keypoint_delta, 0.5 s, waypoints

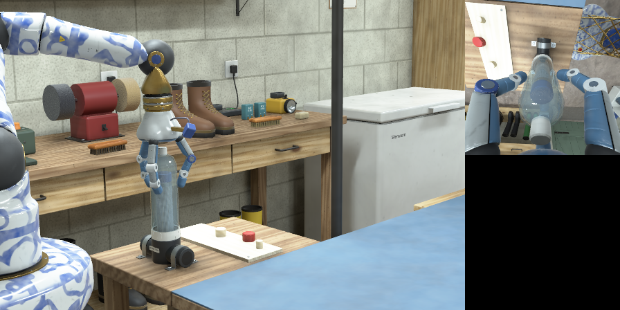R -150 351 1494, 1 100 0, -96 1 -27, 55, tips 0 -37 146, 34 15 147, -26 19 146. Base. Camera 515, 0 19 98, 100 2 0

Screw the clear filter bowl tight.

R500460499503500525497500476t500494500i502505500m490502501 B500500500
